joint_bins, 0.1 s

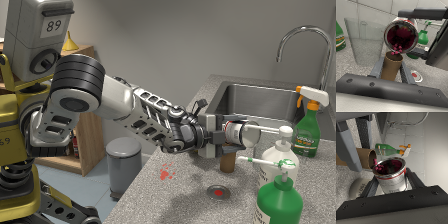R joints -13 137 -12 123 161 43 45, 533 -391 145, 99 -9 -12, 14 30 94, 71. L joints 88 -22 -99 43 -13 5 -73, 529 -349 76, 34 -93 -15, -94 -34 0, 43. Torso joints 315. Camera 52 -932 531, 39 82 -42, 90 -43 0

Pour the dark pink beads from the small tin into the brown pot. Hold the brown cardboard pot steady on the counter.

127 128 128 128 128 129 127 159 128 128 128 128 128 128 128 95 128
